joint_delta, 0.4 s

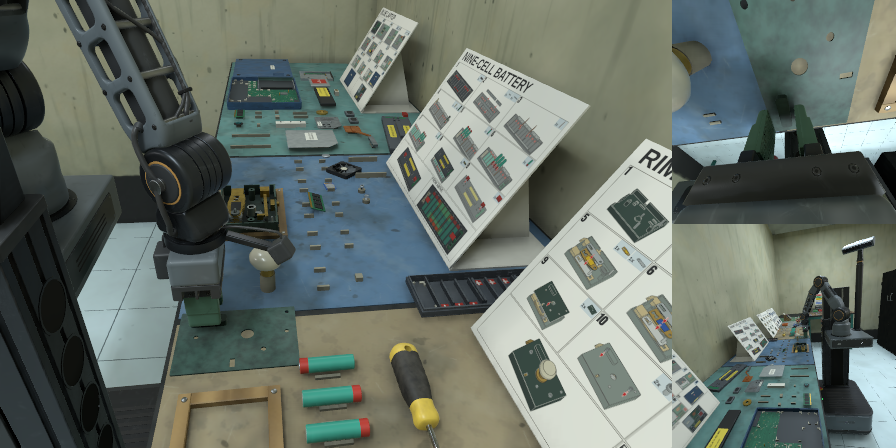R joints 125 26 128 0 26 -35, -139 -288 833, 0 0 -100, -100 0 0, 27. Torso joints 479. Base. Camera -597 -371 1225, 85 -15 -51, -15 -99 4

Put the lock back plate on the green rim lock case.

R500525498500477500500 B500500500
